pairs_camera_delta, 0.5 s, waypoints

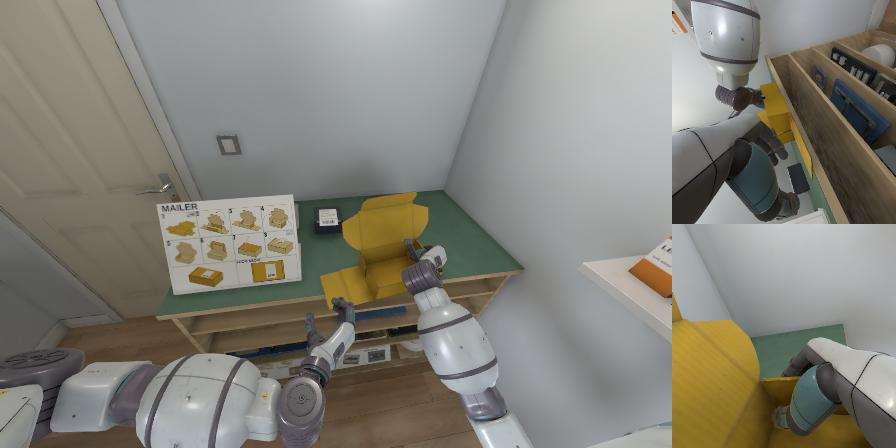R 308 108 846, -15 2 99, 97 -19 15, 29, tips 21 33 154, 30 82 155, 6 83 154. L -33 249 628, -37 -30 88, -92 28 -29, 56, tips 21 -19 153, 30 -96 154, 6 -96 155. Base. Camera 1530, 0 -78 -62

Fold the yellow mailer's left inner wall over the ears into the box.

R: position x=+0 y=+0 z=+0 grip=-13 thumb thumb_x=+1 thumb_y=+8 thumb_z=+0 index index_x=+0 index_y=-8 index_z=+0 middle middle_x=+0 middle_y=-6 middle_z=+0 | L: position x=+2 y=+54 z=+30 rotation rx=+0.2 ry=-0.1 rz=+0.0 grip=+1 thumb thumb_x=+0 thumb_y=+0 thumb_z=+0 index index_x=+0 index_y=+0 index_z=+0 middle middle_x=+0 middle_y=+0 middle_z=+0 | base forward=+0 left=+0 turn_left=+0.0
